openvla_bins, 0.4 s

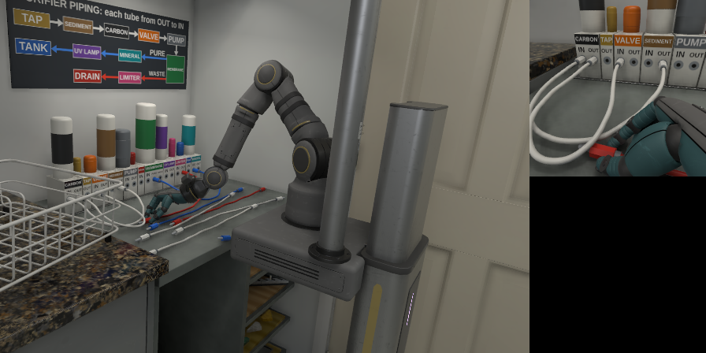R -319 117 1148, -51 78 -36, -77 -24 59, 4, tips 14 28 105, 13 52 107, 5 37 62. Base. Camera 447, 9 -96 -26

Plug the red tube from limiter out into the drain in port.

141 107 144 128 132 129 0 131 152 115 134 104 113 128 128 126 128 128 128
